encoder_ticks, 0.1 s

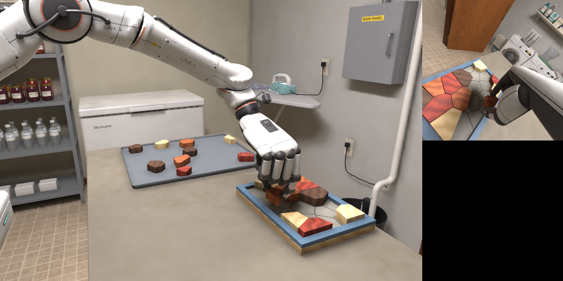R joints -10 51 66 -63 76 80, 794 -5 921, 0 -1 -100, 29 -96 1, 17, tips 21 41 176, 21 95 177, 9 63 92, -14 60 82, -31 59 74. Torso joints 554. Base. Camera 388 -586 1283, 35 88 -32, 93 -38 -2
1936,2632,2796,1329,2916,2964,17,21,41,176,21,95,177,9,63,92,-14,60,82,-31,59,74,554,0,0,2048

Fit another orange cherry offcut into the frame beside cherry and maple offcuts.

1938,2650,2767,1336,2939,2941,2,21,45,176,22,90,176,9,63,92,-14,60,83,-31,59,74,554,0,0,2048
